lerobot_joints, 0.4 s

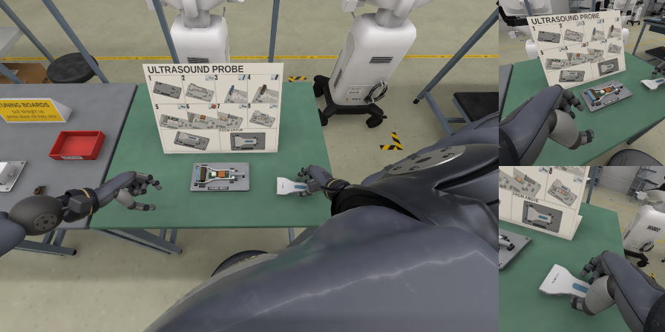R joints 22 82 -99 131 -35 -59 153, 275 -308 27, 22 34 -91, 84 -54 0, 25, tips 15 20 124, 15 75 125, 6 44 74, -10 40 66, -21 39 59. L joints 77 60 -112 117 85 -16 27, 405 101 133, -31 -47 -82, -83 55 0, 25, tips 15 -19 125, 15 -74 125, 7 -44 74, -10 -40 66, -21 -39 60. Torso joints 833. Base. Head -28 61. Camera 108 -31 666, 42 -23 -88, -47 -88 0
{"right_j1.pos": 22.0, "right_j2.pos": 82.4, "right_j3.pos": -98.8, "right_j4.pos": 131.3, "right_j5.pos": -35.3, "right_j6.pos": -58.5, "right_j7.pos": 153.1, "right_grip.pos": 26, "right_thumb_x.pos": 15.1, "right_thumb_y.pos": 19.6, "right_thumb_z.pos": 124.2, "right_index_x.pos": 14.9, "right_index_y.pos": 75.3, "right_index_z.pos": 125.0, "right_middle_x.pos": 6.2, "right_middle_y.pos": 43.7, "right_middle_z.pos": 74.3, "right_ring_x.pos": -9.8, "right_ring_y.pos": 40.4, "right_ring_z.pos": 66.0, "right_little_x.pos": -21.0, "right_little_y.pos": 39.0, "right_little_z.pos": 59.5, "left_j1.pos": 77.5, "left_j2.pos": 59.6, "left_j3.pos": -112.4, "left_j4.pos": 117.0, "left_j5.pos": 85.4, "left_j6.pos": -16.1, "left_j7.pos": 27.0, "left_grip.pos": 26, "left_thumb_x.pos": 15.1, "left_thumb_y.pos": -19.3, "left_thumb_z.pos": 124.5, "left_index_x.pos": 15.0, "left_index_y.pos": -74.1, "left_index_z.pos": 125.1, "left_middle_x.pos": 6.5, "left_middle_y.pos": -43.7, "left_middle_z.pos": 74.1, "left_ring_x.pos": -9.8, "left_ring_y.pos": -40.4, "left_ring_z.pos": 66.2, "left_little_x.pos": -21.2, "left_little_y.pos": -39.2, "left_little_z.pos": 60.0, "t1.pos": 833.3, "forward.pos": 0.0, "left.pos": 0.0, "turn_left.pos": 0.0, "pan.pos": -28.1, "tilt.pos": 61.2}

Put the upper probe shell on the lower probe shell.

{"right_j1.pos": 21.4, "right_j2.pos": 80.4, "right_j3.pos": -98.7, "right_j4.pos": 129.2, "right_j5.pos": -35.8, "right_j6.pos": -58.8, "right_j7.pos": 153.7, "right_grip.pos": 28, "right_thumb_x.pos": 15.1, "right_thumb_y.pos": 17.9, "right_thumb_z.pos": 124.3, "right_index_x.pos": 14.3, "right_index_y.pos": 76.1, "right_index_z.pos": 125.4, "right_middle_x.pos": 6.1, "right_middle_y.pos": 43.5, "right_middle_z.pos": 73.7, "right_ring_x.pos": -9.8, "right_ring_y.pos": 40.4, "right_ring_z.pos": 66.0, "right_little_x.pos": -21.6, "right_little_y.pos": 39.2, "right_little_z.pos": 59.0, "left_j1.pos": 77.5, "left_j2.pos": 59.6, "left_j3.pos": -112.4, "left_j4.pos": 117.0, "left_j5.pos": 85.4, "left_j6.pos": -16.1, "left_j7.pos": 26.9, "left_grip.pos": 26, "left_thumb_x.pos": 15.1, "left_thumb_y.pos": -19.4, "left_thumb_z.pos": 124.5, "left_index_x.pos": 14.9, "left_index_y.pos": -74.2, "left_index_z.pos": 125.0, "left_middle_x.pos": 5.7, "left_middle_y.pos": -43.6, "left_middle_z.pos": 73.8, "left_ring_x.pos": -9.8, "left_ring_y.pos": -40.5, "left_ring_z.pos": 66.3, "left_little_x.pos": -21.0, "left_little_y.pos": -39.3, "left_little_z.pos": 60.0, "t1.pos": 833.3, "forward.pos": 0.0, "left.pos": 0.0, "turn_left.pos": 0.0, "pan.pos": -28.1, "tilt.pos": 61.2}
